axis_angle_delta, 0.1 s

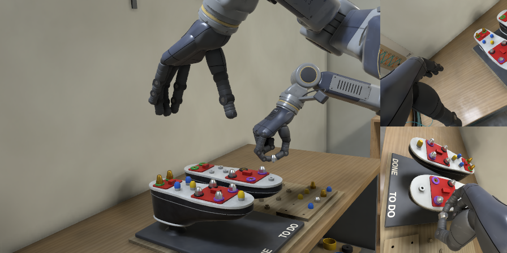R 489 -140 169, 0 -1 -100, 50 87 -1, 4, tips 18 33 107, 18 59 108, 7 44 64, -10 41 57, -22 41 52. L 393 265 380, 0 0 -100, -100 0 0, 96, tips 15 12 123, 21 -106 124, 4 -106 125, -13 -107 122, -28 -104 102. Base. Camera 2 747 482, 64 -74 -20, -77 -64 -6

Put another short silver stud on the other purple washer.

right position: 0.5 5.6 1.3; rotation: 0.00 0.01 1.00 10.0; gripper: 0.0; thumb: 0.0 0.7 -0.3; index: 0.1 -0.8 -0.4; middle: 0.0 0.1 -0.1; ring: -0.1 0.1 -0.1; little: 0.0 0.1 -0.1
left position: 0.0 0.0 0.0; rotation: -0.94 -0.34 -0.10 0.1
